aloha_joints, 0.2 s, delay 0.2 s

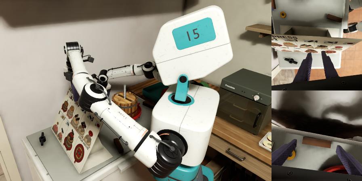R joints 97 24 -124 46 104 -58 42, 702 -318 73, 31 -12 -94, -35 -94 1, 122. L joints 114 -3 -93 36 -72 107 -64, 559 31 323, -1 0 -100, -97 26 1, 30. Torso joints 395. Base. Camera -61 710 861, 37 -80 -47, -90 -44 4
[1.982, -0.050, -1.627, 0.636, -1.254, 1.860, -1.111, 0.23, 1.700, 0.415, -2.167, 0.807, 1.810, -1.019, 0.738, 0.95, 0.395, 0.000, 0.000, 0.000]

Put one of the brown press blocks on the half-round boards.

[1.982, -0.048, -1.626, 0.639, -1.253, 1.858, -1.110, 0.23, 1.693, 0.410, -2.168, 0.800, 1.805, -1.012, 0.752, 0.95, 0.395, 0.000, 0.000, 0.000]
